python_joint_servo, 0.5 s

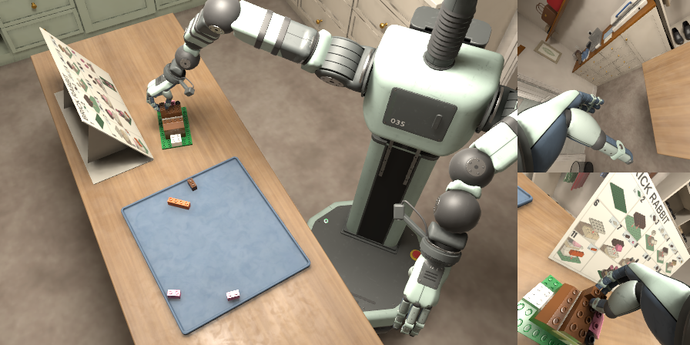R joints 150 63 -84 89 -39 13 -15, 140 -717 108, 2 0 -100, 51 -86 1, 10, tips 12 26 104, 19 48 105, 5 50 105, -9 37 47. L joints 152 4 31 93 33 -22 -2, 571 93 390, 0 0 -100, -100 0 0, 81, tips 13 10 103, 18 -89 104, 3 -89 105, -11 -90 102. Torso joints 793. Base. Camera 996 -12 1280, -53 -23 -82, -41 91 0
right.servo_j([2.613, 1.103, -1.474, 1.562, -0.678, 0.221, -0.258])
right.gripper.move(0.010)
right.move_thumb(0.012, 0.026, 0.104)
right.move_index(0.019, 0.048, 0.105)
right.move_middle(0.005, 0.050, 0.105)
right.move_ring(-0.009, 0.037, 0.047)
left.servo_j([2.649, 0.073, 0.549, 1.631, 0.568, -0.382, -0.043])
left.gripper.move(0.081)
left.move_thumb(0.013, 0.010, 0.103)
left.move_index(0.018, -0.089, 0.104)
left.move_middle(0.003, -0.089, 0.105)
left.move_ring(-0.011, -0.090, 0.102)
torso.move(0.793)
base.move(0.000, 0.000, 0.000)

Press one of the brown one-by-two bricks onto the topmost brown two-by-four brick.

right.servo_j([2.612, 1.088, -1.473, 1.578, -0.675, 0.219, -0.256])
right.gripper.move(0.014)
right.move_thumb(0.012, 0.024, 0.104)
right.move_index(0.020, 0.050, 0.105)
right.move_middle(0.005, 0.052, 0.105)
left.servo_j([2.650, 0.075, 0.547, 1.632, 0.567, -0.382, -0.045])
base.move(0.000, 0.000, -0.001)
